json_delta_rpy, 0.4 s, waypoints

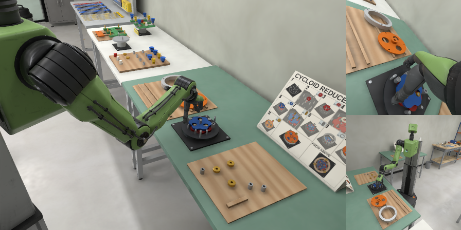R 641 -105 912, 0 0 -100, 99 14 0, 96, tips 15 -11 123, 23 106 124, 6 104 125, -10 41 66. Base. Camera -163 -653 1570, 64 52 -56, 64 -77 2

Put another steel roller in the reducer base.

{"arm": {"position": {"x": -3.5, "y": -7.0, "z": 5.9}, "rotation": {"roll": 0.0, "pitch": 0.0, "yaw": -1.5}, "grip": 0.95, "thumb": {"thumb_x": -0.1, "thumb_y": 11.9, "thumb_z": 0.9}, "index": {"index_x": 0.0, "index_y": -7.3, "index_z": 1.1}, "middle": {"middle_x": 0.0, "middle_y": -5.9, "middle_z": -0.1}, "ring": {"ring_x": 0.0, "ring_y": 0.1, "ring_z": -0.3}}}
